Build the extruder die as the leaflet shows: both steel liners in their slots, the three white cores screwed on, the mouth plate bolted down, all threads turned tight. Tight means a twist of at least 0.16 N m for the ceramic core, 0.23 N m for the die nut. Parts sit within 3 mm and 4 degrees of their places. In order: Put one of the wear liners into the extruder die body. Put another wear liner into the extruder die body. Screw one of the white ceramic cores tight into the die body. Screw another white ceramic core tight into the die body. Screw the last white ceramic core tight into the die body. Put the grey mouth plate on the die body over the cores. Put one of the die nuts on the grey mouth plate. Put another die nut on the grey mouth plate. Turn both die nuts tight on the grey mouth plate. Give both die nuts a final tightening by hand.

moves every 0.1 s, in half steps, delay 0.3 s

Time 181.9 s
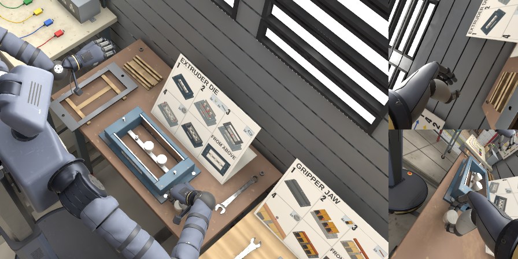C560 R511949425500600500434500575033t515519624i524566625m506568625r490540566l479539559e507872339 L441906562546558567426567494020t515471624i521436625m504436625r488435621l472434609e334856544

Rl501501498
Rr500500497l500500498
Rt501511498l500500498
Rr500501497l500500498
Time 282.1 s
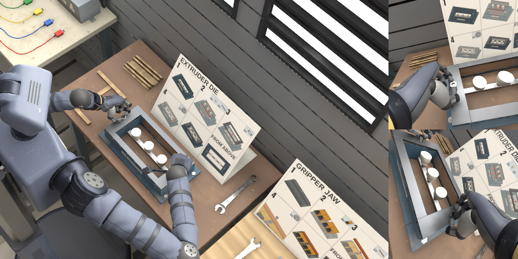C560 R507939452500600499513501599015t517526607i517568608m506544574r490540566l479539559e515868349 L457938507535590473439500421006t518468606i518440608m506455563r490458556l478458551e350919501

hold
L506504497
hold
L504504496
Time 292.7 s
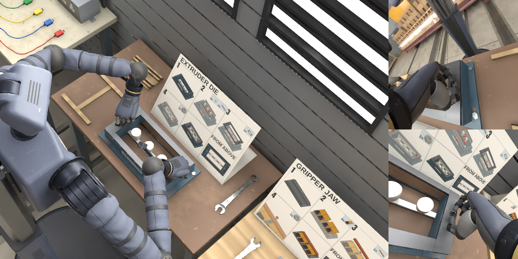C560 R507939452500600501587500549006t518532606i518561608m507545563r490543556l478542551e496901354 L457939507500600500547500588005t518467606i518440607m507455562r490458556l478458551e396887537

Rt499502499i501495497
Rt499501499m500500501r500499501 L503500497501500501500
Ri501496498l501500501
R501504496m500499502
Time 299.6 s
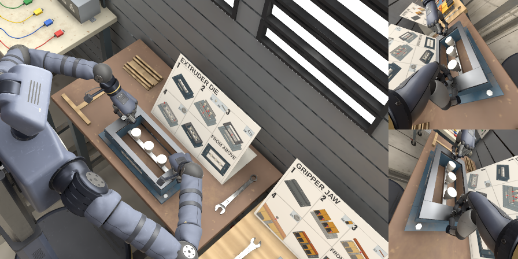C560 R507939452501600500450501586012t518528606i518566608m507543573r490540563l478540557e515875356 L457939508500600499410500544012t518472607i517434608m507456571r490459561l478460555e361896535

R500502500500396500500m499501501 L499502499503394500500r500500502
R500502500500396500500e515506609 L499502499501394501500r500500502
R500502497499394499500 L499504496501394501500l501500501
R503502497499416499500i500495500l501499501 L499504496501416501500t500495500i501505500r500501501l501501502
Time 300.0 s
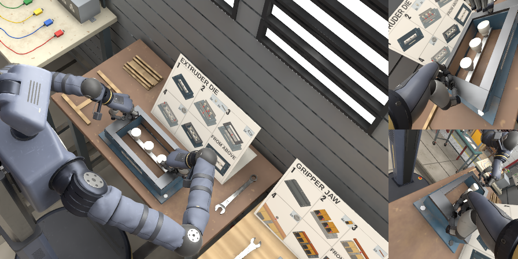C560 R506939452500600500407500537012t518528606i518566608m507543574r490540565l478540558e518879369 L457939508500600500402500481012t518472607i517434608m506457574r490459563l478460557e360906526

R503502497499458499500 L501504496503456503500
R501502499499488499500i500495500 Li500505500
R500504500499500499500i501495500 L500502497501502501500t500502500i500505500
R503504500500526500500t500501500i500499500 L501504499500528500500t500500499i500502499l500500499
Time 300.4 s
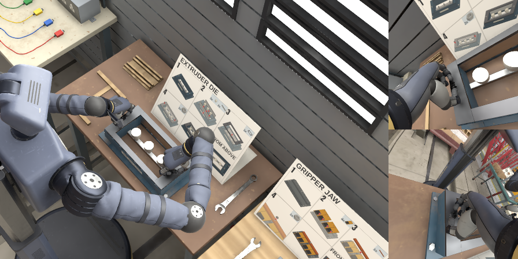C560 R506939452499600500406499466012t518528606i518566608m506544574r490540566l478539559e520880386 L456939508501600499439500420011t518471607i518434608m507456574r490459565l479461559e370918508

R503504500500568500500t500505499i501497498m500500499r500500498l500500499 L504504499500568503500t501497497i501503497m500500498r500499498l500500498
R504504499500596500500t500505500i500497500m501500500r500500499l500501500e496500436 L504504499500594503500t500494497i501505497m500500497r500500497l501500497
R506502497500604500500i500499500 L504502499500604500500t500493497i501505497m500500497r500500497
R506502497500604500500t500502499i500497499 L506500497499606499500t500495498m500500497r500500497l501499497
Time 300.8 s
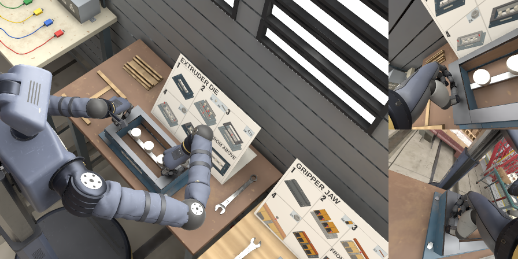C560 R506939452500600500405500468009t518528606i518560608m506544574r490540566l479539560e520880386 L456939508501600500438501422007t518470607i518440608m507456574r490460566l479461560e370918509

R506504497501606501500t501505497i501494496m500500497r500500498l500500498 L506500497497604500500t500493498i501507498m500500497r500500497
R506504497503602500500t501507496i501492495r500500497 L506500497497602500500m500500497r500500497l500500498
R504502496503596500500t501506497m500500497l501500497 L506500497497596500500m500500497r500500497l500500498
R506502494503592500500t501506498i502491496m500500497r500500497l501501497 L504502496497590500500i501507497m500500497l500500498
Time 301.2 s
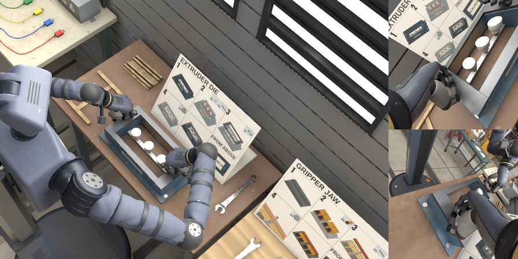C560 R507939453500600499408501540007t517531607i518561608m507544574r490540565l479540560e518879368 L457940508499600501401499485005t518468606i518440607m507456570r490460562l479461556e360906526

R504502496503588500500m500500497r500500497e483496463 L504502496499588499500t500493496m500500497r500499497l500499498
R504502496503584500500m500500497l500500498e470530473 L504502496499586499500
R501502496501586499500m500500497r500500497l500500498e453568482 L504502496497588500500m500499498l500499498
R503502494500592500500e445588496 L503502494499592501500
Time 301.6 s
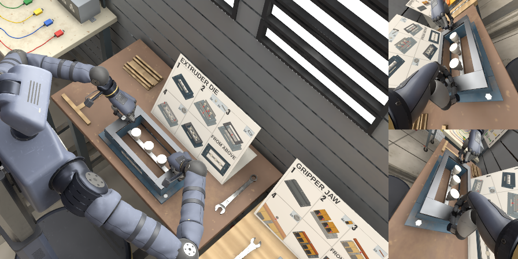C560 R507940452500600499459501591005t518533605i518560607m507544570r490540562l479540556e514875353 L457939508499600501416499554005t518468606i518440608m507456567r490460559l479461554e364894537

R504502493501600499500m500500497r500501497l500501498 L503502494499598501500m500499498r499499499l500499499
R504504493501604499500 L503502494499602501500
R503502494501606499500m500500497l500501498 L501500493499604501500
R501502493500606497500 L501500493500606500500r500498499l500499500
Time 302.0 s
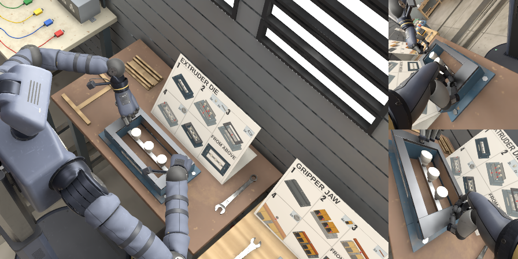C560 R507940452499600499522501598004t517533606i519560608m507544567r490540559l479540554e505884346 L457940507500600501466499594005t518467606i518440608m507456564r490459557l479459551e377891539

R501502493500584497500t500503499i500496498m500500499 L503500494499584501500t501497498i501504498r500499500
R503502494499546499500t499500500i500499500m500500501l500500501 L501500496500544503500t500500499i500501500r500501500l500501500
R503502494499492499500t500498500i500501500m500500502 L501500496501492501500t500502500i500499500r500501500l500501500
R504502496499438499500t499497500i500503500 L503502497501440501500t499503500i499498500r500501500
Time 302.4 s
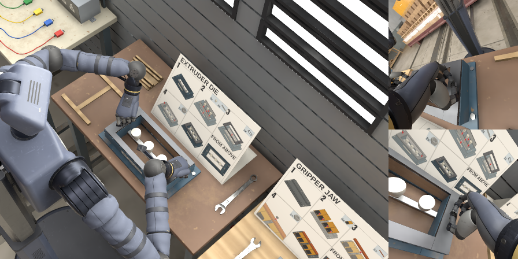C560 R507940452500600501584500554004t518533606i519560608m507544564r490541557l478541552e493904354 L457940507501600500541500591005t518467606i518440608m507455563r490458556l478459551e396888536

R504504499500404500500t500496501i500504499 L504502499500406500500t499504501i499496499
R503504500501394501500t500496500 L503502500500396500500t500503500
R501502499501396501500t500498500i500503500m500500502r500500502l500500501 L501502501500398500500e387510520
R500502500501400501500i499502500m500499505r500498503l500500503e561422501 L500502503500400500500i500498500m500501505r500501504l501501502
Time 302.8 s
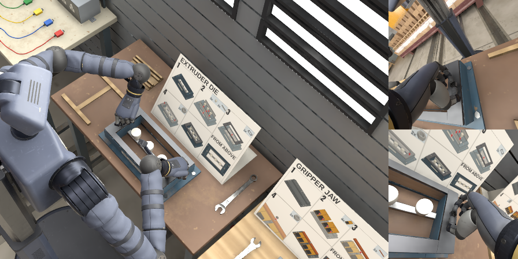C560 R507939451500600500583500555007t518531606i519562608m507544565r490541557l478541552e493904354 L457940507500600500539500592008t518469606i518439608m507455563r490458556l478459551e396888536

R501502501501404501500m500500505r500499506l501497503e565422523 L501500501500404500500l501502502
R503502500501410501500m500500505l501498503e559434540 L500502500501412499500m500500506l501501505
R504502499501416501500m500500504l500500502 L500502500501418499500m500500506r500501503
R504502499503416503500r500500502l500500502 L500502497499418499500m500500505r500501503l500500503e425518482
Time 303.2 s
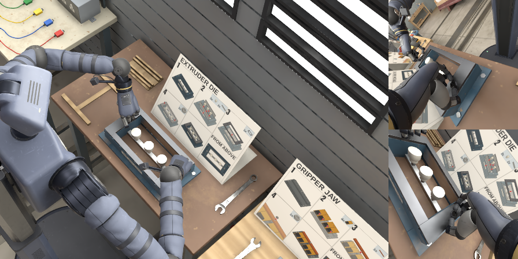C560 R507940452500600499521501598012t518527607i518566608m507544567r490541559l478541554e506884346 L457940507499600500465500594012t518472606i518435607m507455563r490459557l478459551e377891539

R500502500501412504500m499500502r500500502l501499502 L500500497499412499500m500501504r500500502l500500502e432538463
R500502500500406503500r500500502l501499503 L499502499500406500500r500500502l500500502
R500502500500400500500l500500502 L500504497503402500500m500500502r500500502
R500502500500396500500r500500501l500500501e523518602 L500504497503398500500r500500502l500500502
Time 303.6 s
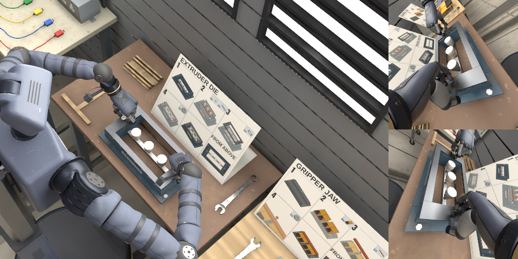C560 R507940452501600500458501591013t518527607i518566608m507543573r490540563l478540557e514875352 L457939508500600500415500553012t518472606i518434607m507456571r490460562l478461556e364894537

R500502500499394501500 L500502497501394501500r500500502
R501502499499394501500e518502612 L500502497501394501500l501500501
R500504497499394499500 L500504497501394501500
R500502497499414499500t499505500i500495500e508492588 L499504496501414501500t499495500i500505500r500499501
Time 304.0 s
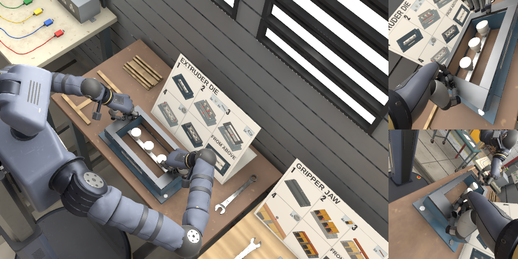C560 R506940452500600500408500539013t518527607i518566608m506543574r490540565l479539560e518879368 L457939508500600500401500483012t518472606i518434607m507457574r490460564l478461558e359906525

R501502499499454499500 L500504494501452501500
R503504497499486499500t500505500i501495500 Lt500496500
R500504497t500498500i500495500 L500502497503500503500t500502500i500505500
R501504499500522500500t500499499i500499499 L501502499500524503500t500501499i500501499
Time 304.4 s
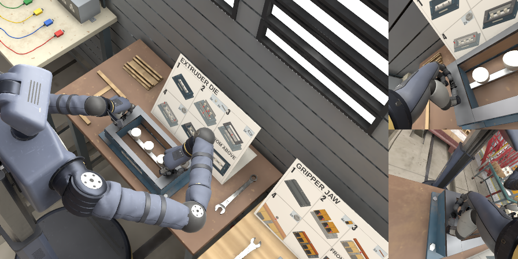C560 R506939452499600500406499467012t518528607i518566608m506543574r490540566l479539560e521879386 L456939508501600499439500421011t518472606i518435607m507456574r490460566l479461559e369919507

R503504500500564500500t501502498i501497498m500500499r500501499l500500498 L504504499500564503500t501498498i501503498m500500498r500500498l500500498
R503502500500594500500t501506497i501496497m501500497r500500497l501500497 L504504499500594500500t501495498i501504497m500500497r500500497
R504502499500604500500t501507497i501494497 L503502497500604500500t501494498i501505498m500500497l500500497
R504502499500606500500m500500497r500500497l501501497e490490422 L506500497499604499500t500495498m500500497r500500497
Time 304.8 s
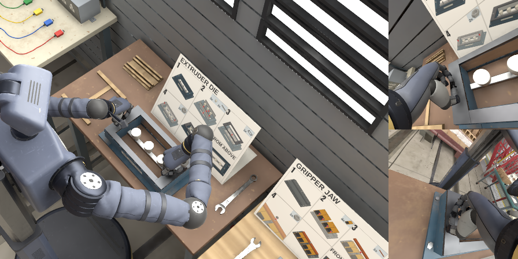C560 R506940452500600500406500467008t517529607i518560608m506543574r490540566l479539560e521878386 L456939508500600500439500421008t517471606i518439608m507456574r490460566l479461559e370919507

R506502497501606501500t501507497i501492496m500500497r500500497 L506502497497604500500i501506498m500500497r500500497l501499498
R506502497503602500500i501492497m500500497l500500498 L506500497497602500500t500493497i501507497m500500497r500500497l501499498
R504500496503596500500m500500497r499500497l500500498 L506500497497596500500i501508497m500500497r500500497l501499498
R504502496503592500500 L504500496499592499500m500500497r500500497l500500498
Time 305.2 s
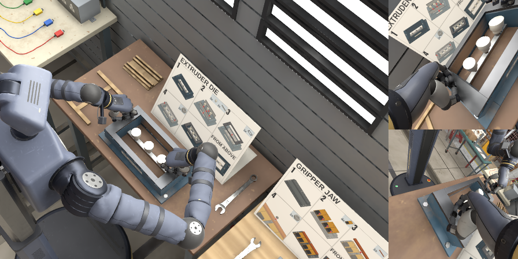C560 R507940453500600499408501539005t517532606i518560607m507543571r491540563l479539556e519878369 L457940508499600501401500483006t518469606i518440607m507456571r490460563l479460557e360907524

R504502496503588500500m500500497r500501497l500501498e476512462 L504500496499588499500
R504502496503584500500e463544472 L504502496497586500500m500500497r500499497l500500498
R503502494500586500500e451572482 L504502496497588500500
R503502494500592500500m500501498r499501498l500501499e443590497 L503502494499592501500
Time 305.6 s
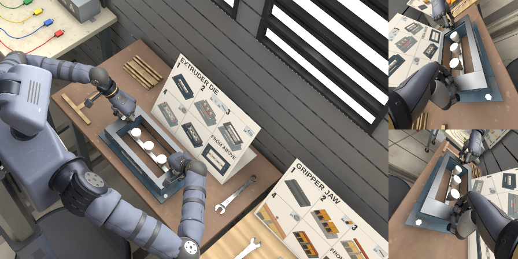C560 R507940452500600499457501590005t518532606i518560608m506543567r490540559l479540554e515873353 L457940508500600501415499553005t518468606i518440607m507456567r490460560l479459554e363895536

R506502494501598499500 L503502494499596501500m500499498r499499499l500499499
R506502494500604497500 L503502494499602501500
R504502493500606497500t500505498m500501499r500502499l500501499 L501502493499604501500
R503502494500606497500 L501500493501606501500t499494497r500498499
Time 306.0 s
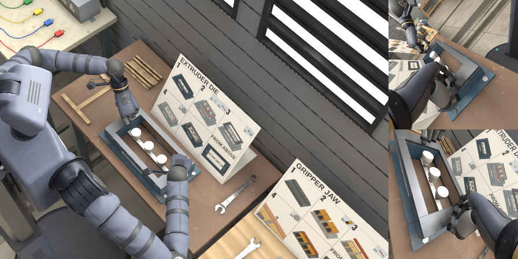C560 R507940452499600499520501598005t518533606i518560608m506544565r490541557l479541552e505884346 L457940507500600501465500594004t518467606i518440607m507456564r490459557l479459552e377891538

R501502493500588497500 L500500494501586501500
R501502493500546497500 L501500496500544503500
L501500496500514503500
Lt500495498i501507497
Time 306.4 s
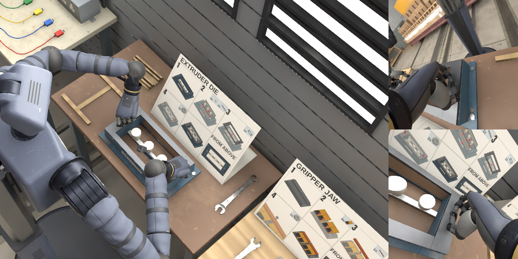C560 R507940452499600500583500556005t518533606i518560608m506545563r490543556l478542551e493904354 L457940507501600500540500592005t518467606i518440608m507455563r490458556l478458551e396888536

R503502494500500500500 Lt500498499i501505498
Lt500499499i501504498m500500501
Lr500501501l500500501
L503500494m500500502
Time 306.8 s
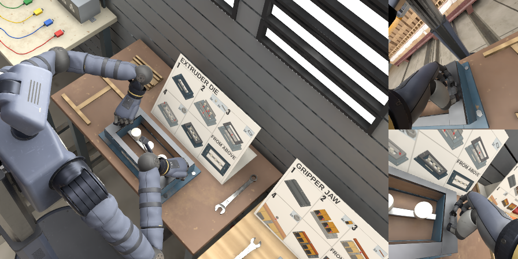C560 R507940451500600500593499538005t518533606i518560608m506545563r490543556l478542551e489909359 L457940507500600500557500582005t517467606i518440608m507455563r490457556l478458551e401887534

Rt499505497i502492495 Lr500501502
hold
Lt499497498i501505498
Lt499496498m500500499r500499499
R501500496500500500500t499504498i501493496 Ll500500499
R501502496500502500500t500502500i500497499 L500502494500502500500t500499499i500502499r500500499l500500499
R503502497500498500500t500499500i500501500 L501502496500500500500t501501500i500499500m500500501r500501501l500500501e480488517
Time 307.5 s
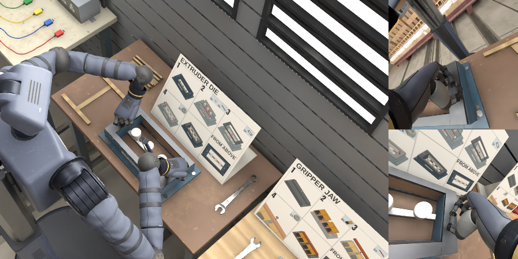C560 R507940451500600500593500538005t518533606i519560608m506545563r490543556l478542551e489909359 L457940507500600500557500582006t518468607i518440608m507455565r490458558l478458552e401887534

R503502497500462500500t500498500i500502500 L501502496501464499500t500502500i499498500m500500501l500500501e455486528
R504502499500420500500t500496501i500503500 L503502497501420499500t500504500i500496500
R503504497501400501500t500496500i500504500 L500502500500400500500t499504501i499496500
R501504499501394501500 L500502503500396500500t500503500i500497500
